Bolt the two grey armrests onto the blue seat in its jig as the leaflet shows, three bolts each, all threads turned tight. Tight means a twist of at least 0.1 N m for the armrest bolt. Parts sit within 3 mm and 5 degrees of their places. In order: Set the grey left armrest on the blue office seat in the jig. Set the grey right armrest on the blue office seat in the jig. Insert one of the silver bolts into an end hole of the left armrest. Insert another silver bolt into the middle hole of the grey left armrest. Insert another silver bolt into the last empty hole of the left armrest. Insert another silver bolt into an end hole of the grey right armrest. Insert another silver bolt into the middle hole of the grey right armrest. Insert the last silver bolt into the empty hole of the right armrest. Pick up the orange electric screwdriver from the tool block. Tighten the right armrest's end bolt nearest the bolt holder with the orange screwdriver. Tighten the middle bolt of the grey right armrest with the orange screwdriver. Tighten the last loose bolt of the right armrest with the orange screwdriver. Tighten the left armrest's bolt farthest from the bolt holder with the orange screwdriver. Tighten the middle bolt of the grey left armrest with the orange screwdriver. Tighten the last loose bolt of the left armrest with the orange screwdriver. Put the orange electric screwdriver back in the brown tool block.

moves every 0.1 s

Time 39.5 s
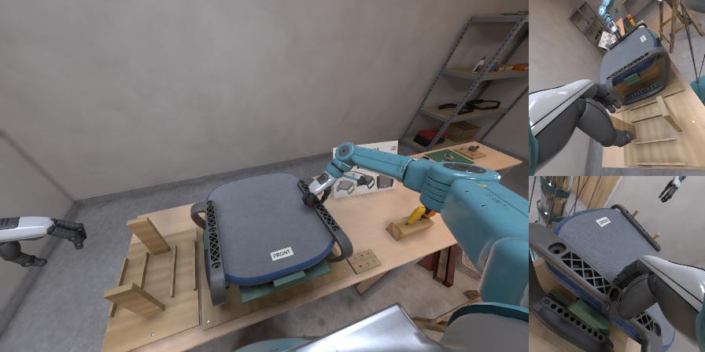C542 R550638363505600502405505469035t515521624i521570625m504571626e594565312 L381604296500600500424500434050t515486624i521421625m504421625e367551212 E483541

hold
hold
R500498499
R500497499500501499500
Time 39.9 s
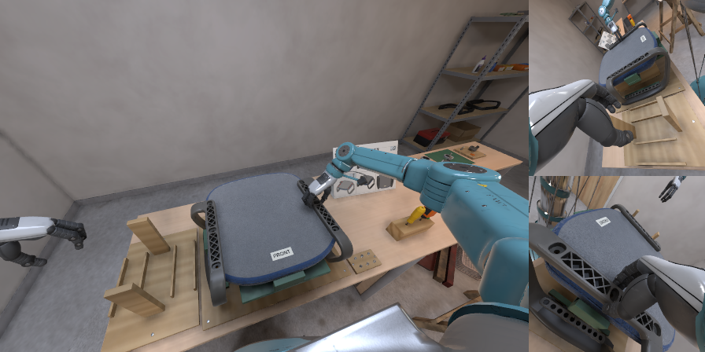C542 R550638363505600502405505469035t515521624i521570625m504571626e594565311 L381604296500600500424500434050t515486624i521421625m504421625e367551212 E483541

hold
R500496500500501500500t502524493
hold
R500497499
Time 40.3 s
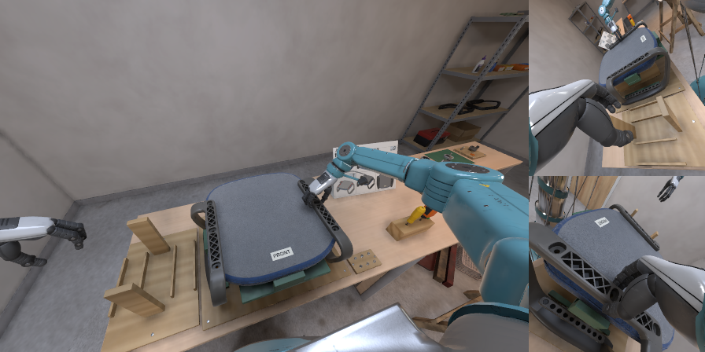C542 R550637363505600501405505470035t515521624i521570625m504571626e595565311 L381604296500600500424500434050t515486624i521421625m504421625e367551212 E483541

R500497499501501499500
R500498500
R500500500
R499501500t503525493m500492497
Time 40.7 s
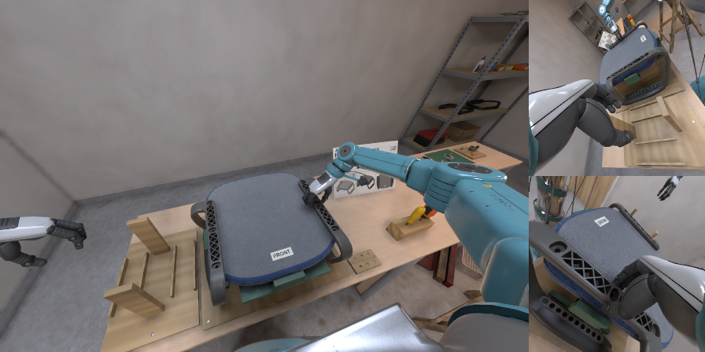C542 R550637363505600502404505471035t515521624i521570625m504571626e595565311 L381604296500600500424500434050t515486624i521421625m504421625e367551212 E483541

R499500500
hold
R500499499
Rt502526492
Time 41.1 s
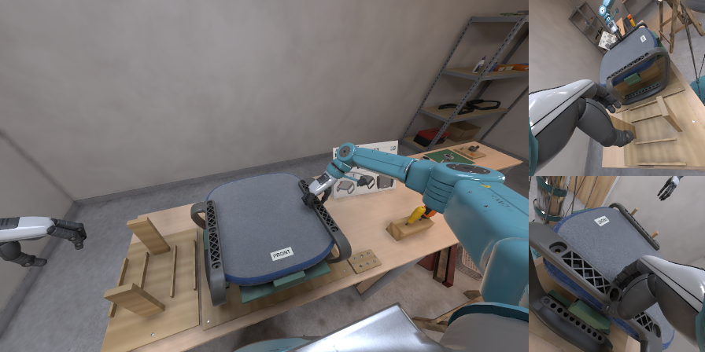C542 R550638363505600502405505471035t516521624i521570625m504570625e595565311 L381604296500600500424500434050t515486624i521421625m504421625e367551212 E483541

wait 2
R500498500
R500497500500499499500
R500496500
R500495500500499500500
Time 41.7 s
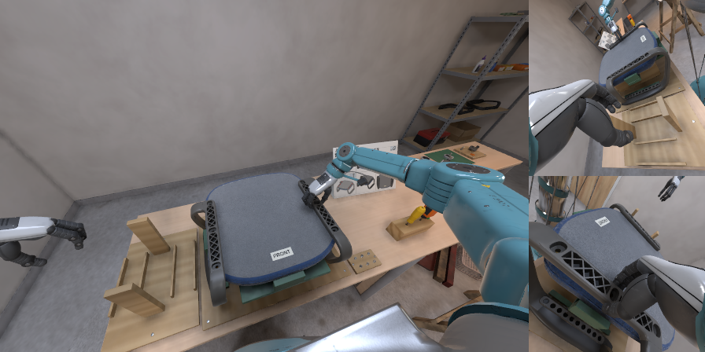C542 R550638362505600502405505470035t516521624i521570625m504570625e595565311 L381604296500600500424500434050t515486624i521421625m504421625e367551212 E483541

hold
R500499500
R500501500
hold
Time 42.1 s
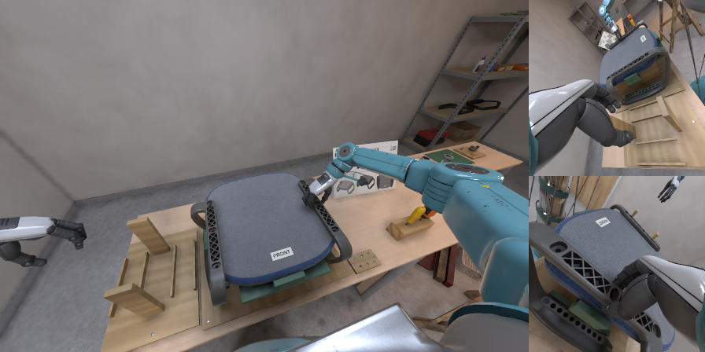C542 R550638362505600501405505469035t516521624i521570625m504570625e595565311 L381604296500600500424500434050t515486624i521421625m504421625e367551212 E483541

R499499500
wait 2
R499500499t501520495i500488497m500494498
Rt500507499i500496499m500498499
R499499499t500499500i500501500m500501500
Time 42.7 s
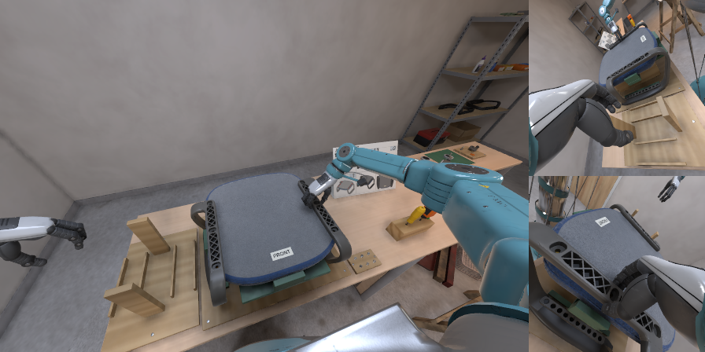C542 R550638362505600502405505470036t515520624i521570625m504570625e594566311 L381604296500600500424500434050t515486624i521421625m504421625e367551212 E483541

Ri500502500m500502500
Rt500499499i500502500m500502500
Rt500499500i500503500m500503500
Rt500496500i500506500m500505500
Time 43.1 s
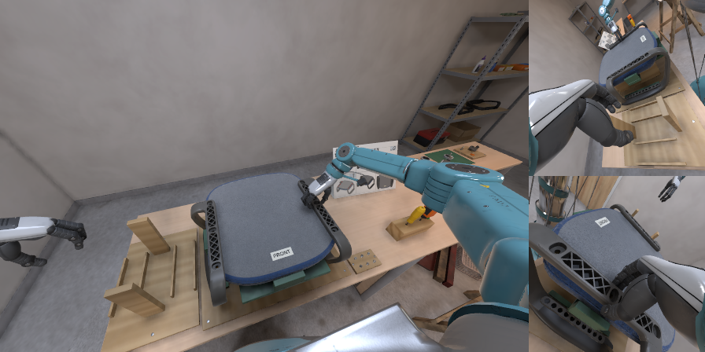C542 R550638362505600502405505469042t515517624i521573625m504574625e595565311 L381604296500600500424500434050t515486624i521421625m504421625e367551212 E483541

Rt500495500i500507500m500506500
Rt500497500
Rt500499500i500502500
R501499500t500501500
R500493500
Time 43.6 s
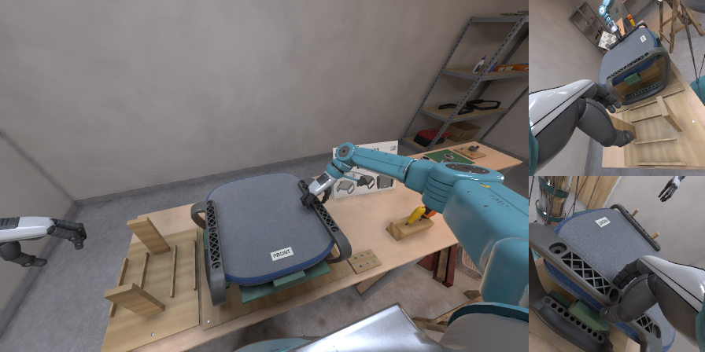C542 R550638362505600502405505469051t515513624i521579625m504579625e595565311 L381604296500600500424500434050t515486624i521421625m504421625e367551212 E483541

R500485500
R500477500
R500473501
R500476500
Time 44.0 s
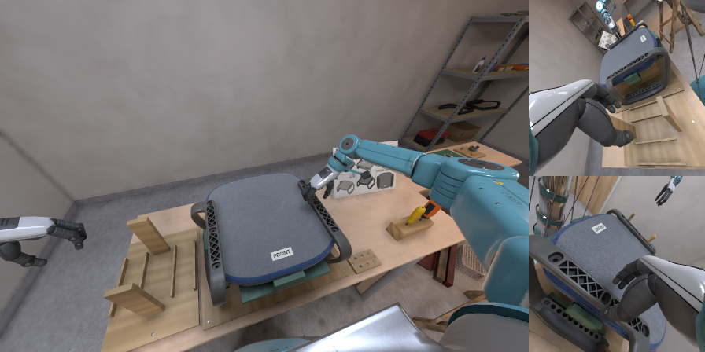C542 R550629362505600502405506469050t515514624i521579625m504579625e597562311 L381604296500600500424500434050t515486624i521421625m504421625e367551212 E483541

R500482500
R500491500
hold
hold
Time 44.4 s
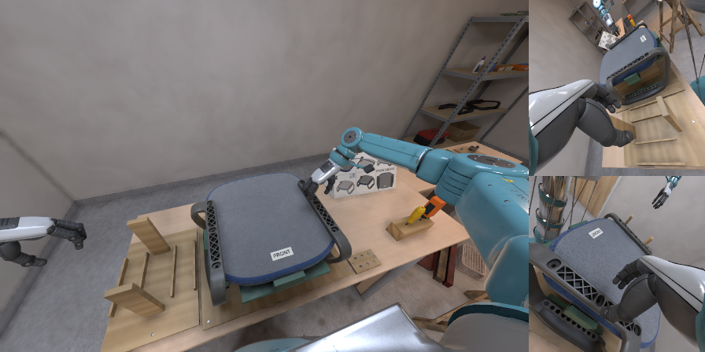C542 R550624362505600502405506470050t515514624i521579625m504579625e598560310 L381604296500600500424500434050t515486624i521421625m504421625e367551212 E483541

R500500500
hold
Rt500497501i499504501m500496498
Rt500489501i498513501m500480488
Rt500481500i496520500m501468469
Rt500479498i495519498m502472461
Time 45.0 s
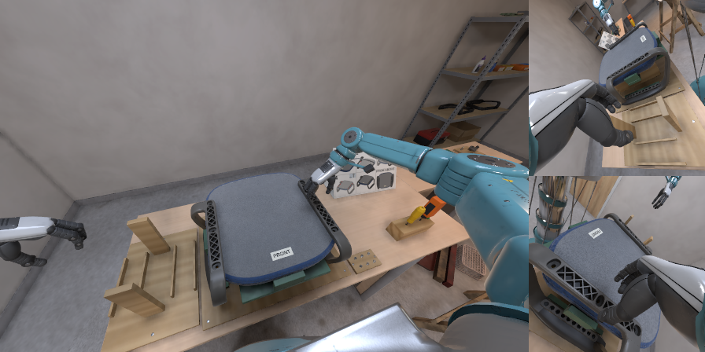C542 R550624362505600502405505469057t515503625i519593627m505557610e598560310 L381604296500600500424500434050t515486624i521421625m504421625e367551212 E483541

Rt500484498i496512497m502486469
Rm501496484
Rm500498493
Ri500503499m500500495
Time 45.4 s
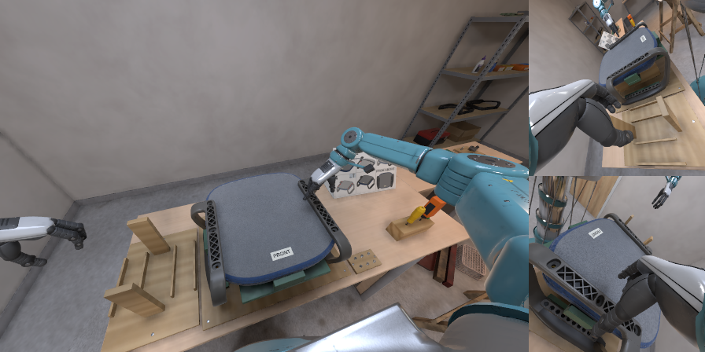C542 R550624362505600502405505469070t515488623i515602625m506543578e598560310 L381604296500600500424500434050t515486624i521421625m504421625e367551212 E483541

Rm500501496
R501500500500501500500t500509502i500495501
R505500499501505500500t500515502i500489501
R509500498503510499500t500515499i500489500e517493489
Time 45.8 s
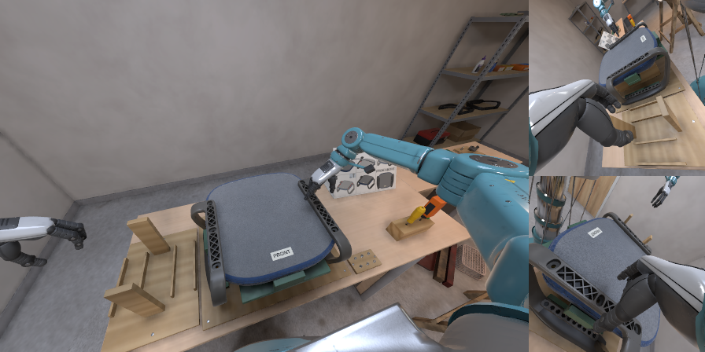C542 R551624362505600502404506472060t515496625i515596626m506544574e600560309 L381604296500600500424500434050t515486624i521421625m504421625e367551212 E483541

R513500497504514499500t500511495i500493498
R515500497505516499500t500509489i500492490
R516500496505517498500t501511484i501488482
R515500496505518498500t501510487i501490485
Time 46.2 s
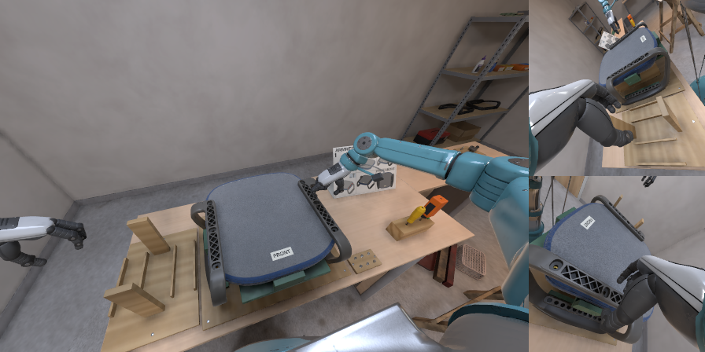C542 R557624361509599507401509495036t516512614i516581616m506544574e609556302 L381604296500600500424500434050t515486624i521421625m504421625e367551212 E483541

R515500497505518499500t501512493i501491492
R516500497505517499500t501510497i501490498
R516500497505517499500t501511499i501489500
R516500497505518499500i501495500
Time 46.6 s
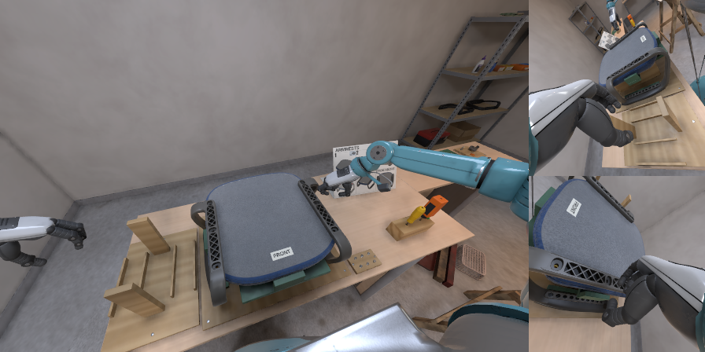C542 R563624360513599511402511519019t517524606i517570608m506544574e617554294 L381604296500600500424500434050t515486624i521421625m504421625e367551212 E483541

R516501496505518498500i500495500
R515500497506517498500t499495500i500497499
R515500497506517498500t499499499i501491497m500500498
R515500497505518499500t500499500i500499500m500501500
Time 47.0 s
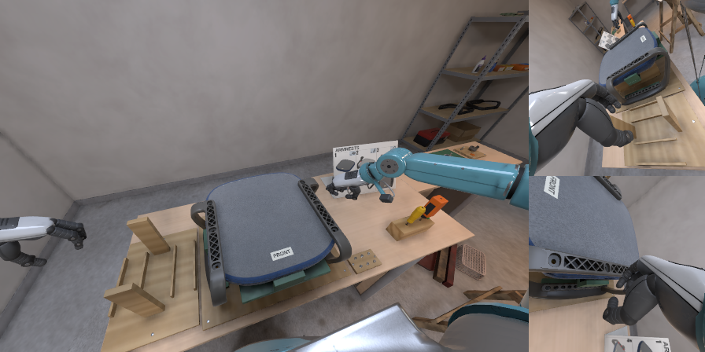C542 R571624359520597516413510548012t517526606i518563607m506544574e622551287 L381604296500600500424500434050t515486624i521421625m504421625e367551212 E483541

R515501497505518499500t501503500m500500501
R516501497505518498500t501503499i500499500m500500501
R516500497505518498500t501508497i502492496m500500497
R515500497505518499500t500501500i500501500m500499500
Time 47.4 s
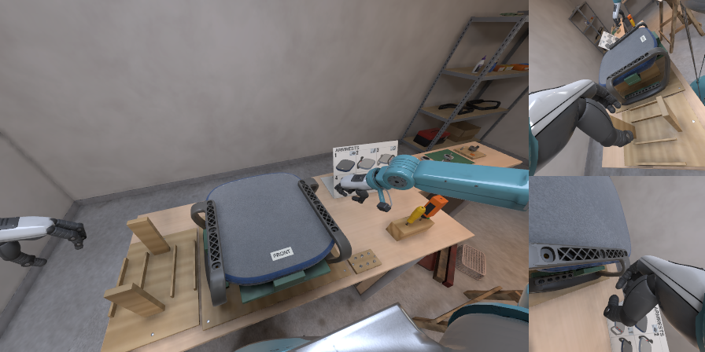C542 R578624358526595517429508570006t518531605i519559606m506544573e625549282 L381604296500600500424500434050t515486624i521421625m504421625e367551212 E483541

R515500498505518499500m500500501
R516500498505518498500
R516500498505518498500t500499501
R515501497505518499500
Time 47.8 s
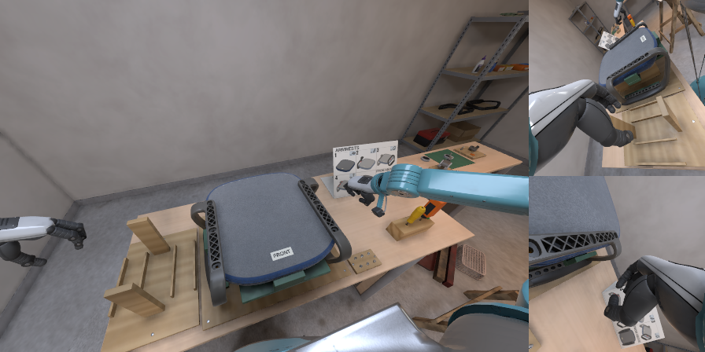C542 R585624357533593516449503586008t518531606i518563607m506544574e626548280 L381604296500600500424500434050t515486624i521421625m504421625e367551212 E483541

R516503496505518499500
R516508493505518500500
R517515488503518503500
R517525482502517506500
